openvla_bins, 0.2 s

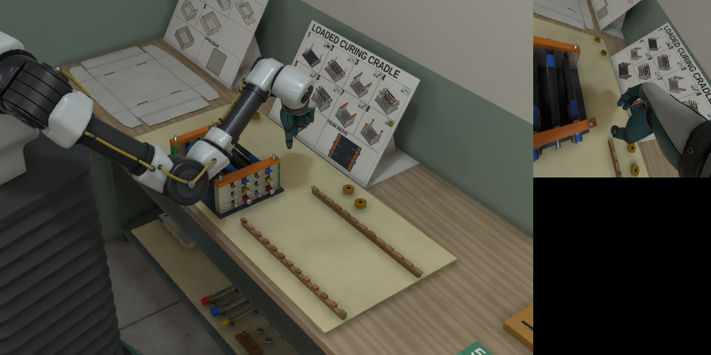R 57 -99 1796, 0 81 59, 13 -59 80, 41, tips 15 18 124, 24 74 126, 7 74 126, -10 41 66, -22 39 59. Base. Camera 1138, 0 -81 -59

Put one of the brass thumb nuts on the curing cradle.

146 130 126 128 150 145 109 128 128 128 128 128 128 128 128 128 128 128 128 128 128 128 128 128 128
